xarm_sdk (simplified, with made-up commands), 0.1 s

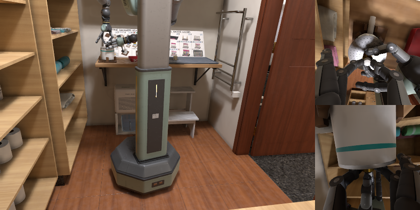R 560 162 1003, 30 92 -25, -95 31 1, 21, tips 0 -19 144, 23 77 145, 0 20 146, -23 80 144. L 561 166 1026, -1 0 -100, -14 -99 0, 10, tips 0 15 144, 23 -88 141, 0 -14 146, -23 -88 141. Base. Camera -1397 536 1220, 85 -38 -37, -39 -92 4
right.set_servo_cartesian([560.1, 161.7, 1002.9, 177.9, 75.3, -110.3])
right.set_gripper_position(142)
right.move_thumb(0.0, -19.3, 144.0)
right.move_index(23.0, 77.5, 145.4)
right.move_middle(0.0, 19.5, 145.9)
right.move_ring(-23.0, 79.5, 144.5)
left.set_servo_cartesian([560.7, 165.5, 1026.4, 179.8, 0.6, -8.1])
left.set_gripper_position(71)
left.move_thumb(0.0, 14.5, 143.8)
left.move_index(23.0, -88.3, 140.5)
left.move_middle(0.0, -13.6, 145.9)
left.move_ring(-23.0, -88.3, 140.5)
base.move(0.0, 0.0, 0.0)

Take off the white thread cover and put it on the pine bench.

right.set_servo_cartesian([558.8, 158.1, 1002.7, 178.0, 75.3, -110.1])
right.set_gripper_position(43)
right.move_thumb(0.0, 11.1, 128.0)
right.move_index(23.0, 77.4, 145.5)
right.move_middle(0.0, -24.0, 117.9)
right.move_ring(-23.0, 77.7, 144.9)
left.set_servo_cartesian([560.0, 165.6, 1033.9, 179.7, 0.6, -8.1])
left.set_gripper_position(1)
left.move_thumb(0.0, -17.3, 124.3)
left.move_index(23.0, -89.6, 139.5)
left.move_middle(0.0, 33.3, 110.4)
left.move_ring(-23.0, -89.6, 139.5)
